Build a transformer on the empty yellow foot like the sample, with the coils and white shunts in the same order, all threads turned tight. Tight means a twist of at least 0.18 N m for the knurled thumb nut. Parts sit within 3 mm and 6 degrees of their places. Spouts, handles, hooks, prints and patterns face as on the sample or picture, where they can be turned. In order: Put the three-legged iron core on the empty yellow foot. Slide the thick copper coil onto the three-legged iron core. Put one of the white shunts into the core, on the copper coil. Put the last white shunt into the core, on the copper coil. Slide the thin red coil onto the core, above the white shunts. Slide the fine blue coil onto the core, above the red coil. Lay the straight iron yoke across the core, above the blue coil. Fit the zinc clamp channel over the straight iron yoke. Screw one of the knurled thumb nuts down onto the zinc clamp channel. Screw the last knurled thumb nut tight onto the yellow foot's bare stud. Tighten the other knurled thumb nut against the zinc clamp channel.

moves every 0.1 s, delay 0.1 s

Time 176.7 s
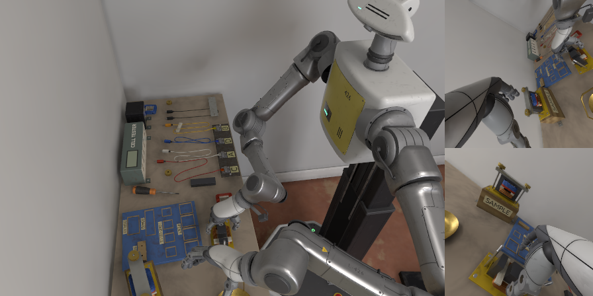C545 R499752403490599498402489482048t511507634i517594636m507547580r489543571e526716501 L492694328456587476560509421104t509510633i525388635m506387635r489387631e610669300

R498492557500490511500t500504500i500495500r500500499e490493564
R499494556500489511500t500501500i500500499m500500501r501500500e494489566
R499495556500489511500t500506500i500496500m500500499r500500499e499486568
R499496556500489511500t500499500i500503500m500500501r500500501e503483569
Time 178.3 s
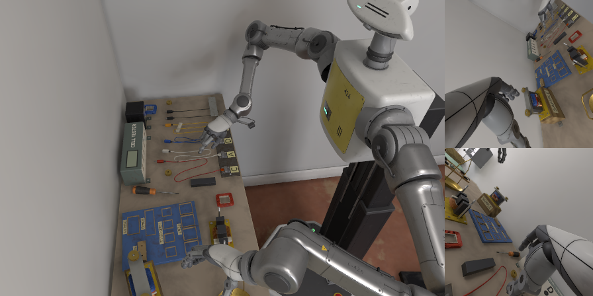C545 R483745494459589482441458431047t512508634i517594636m507547581r489543571e546668593 L492694329456587476561509421104t509510633i525388635m506387635r489387631e610669300

R473502548506491492500
R474504549506491492500
R474504550506491491500
R475503550506491491500
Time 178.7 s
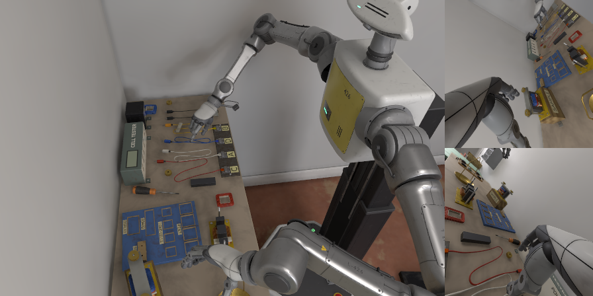C545 R472747514472595485447471420047t512508634i517594636m507547581r489543571e556673597 L491694329456587476560509421104t509510633i525388635m506387635r489387631e610669300

R473501547506491492500
R472502546506492492500
R472502545506492492500
R473503546507491492500
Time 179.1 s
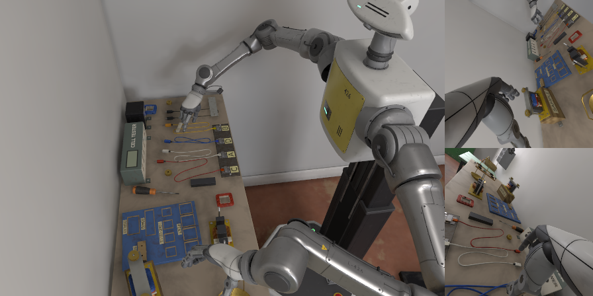C545 R461749535485598490455484412047t512508634i517594636m507547581r489543571e550674593 L491694329456587476561508421104t509510633i525388635m506387635r489387631e610669300

R474504547507491492500
R476511544506492493500
R480524536506493494500
R486532524505495495500
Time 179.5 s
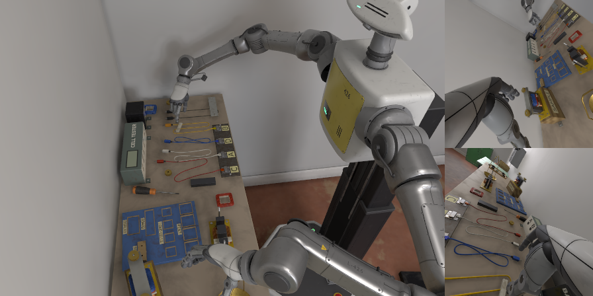C545 R451753554497600496465495406047t512508634i517594636m507547581r489543571e537678583 L492694329456586476561508421104t509510633i525388635m506387635r489387631e611669300

R494531511
R499524503
R502513500
R502504500
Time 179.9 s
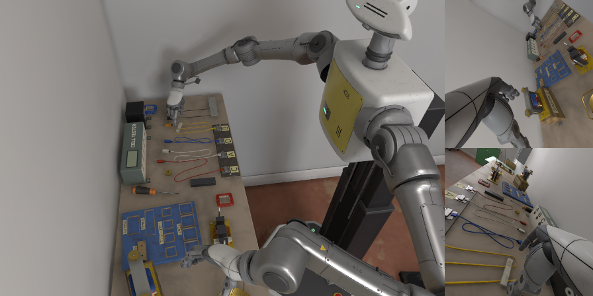C545 R448765559500600499468499405047t512508634i517594636m507547581r489543571e531684575 L491694329456587476561508421104t509510633i525388635m506387635r489387631e611669300

hold
R501500499
hold
hold
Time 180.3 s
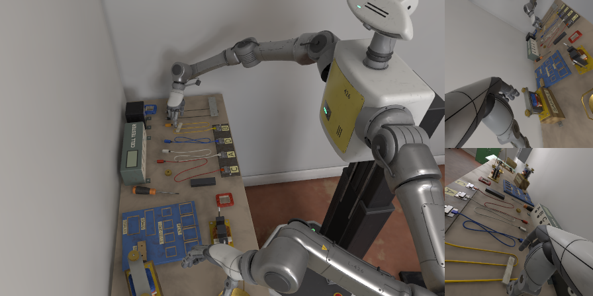C545 R448765559500600500468500405047t512508634i517594636m507547581r489543571e531684575 L492694329456586476561508421104t509510633i525388635m506387635r489387631e611669300

hold
hold
R502499499
hold
hold
